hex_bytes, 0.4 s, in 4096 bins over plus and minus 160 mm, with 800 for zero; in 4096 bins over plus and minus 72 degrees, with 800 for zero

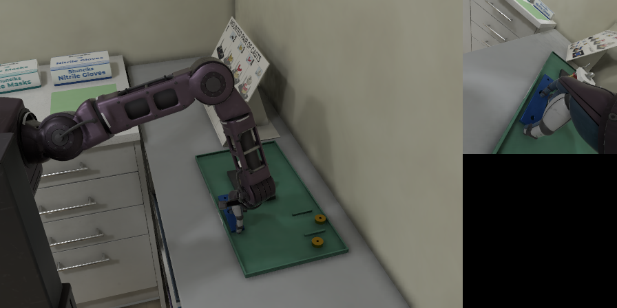R -16 883 973, -10 99 -3, -26 0 97, 39, tips 13 4 104, 12 75 105, 6 36 55, -8 34 50, -18 33 45. Base. Camera 903, -2 57 82, 100 3 0

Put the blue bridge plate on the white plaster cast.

83E7DF4B97FA7FF838B1880080080080080080080080D7FA80180C7EC7FC80A7EC800800800
